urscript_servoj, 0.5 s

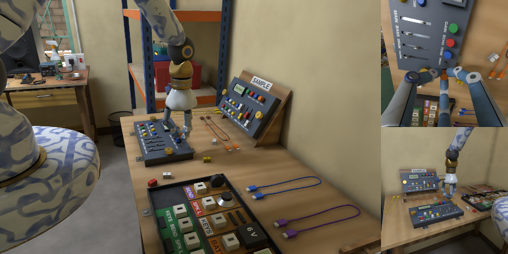R joints -36 39 -15 109 17 35 30, 467 184 77, 0 0 -100, 94 -34 0, 11, tips 0 -14 146, 11 6 146, -13 7 146. Torso joints 573. Base. Camera 269 -465 426, 30 85 -43, 95 -32 1
servoj([-0.6268, 0.6743, -0.2582, 1.8941, 0.2914, 0.6063, 0.5294])
rq_move(235)
set_thumb([0.000, -0.014, 0.146])
set_index([0.011, 0.006, 0.146])
set_middle([-0.013, 0.007, 0.146])
set_torso([0.573])
set_base([0.000, 0.000, 0.0000])

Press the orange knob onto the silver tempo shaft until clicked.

servoj([-0.6339, 0.6848, -0.2547, 1.8738, 0.2925, 0.6122, 0.5379])
rq_move(255)
set_thumb([0.000, -0.002, 0.140])
set_index([-0.005, -0.002, 0.136])
set_middle([0.003, -0.002, 0.137])
set_base([0.000, 0.000, -0.0001])
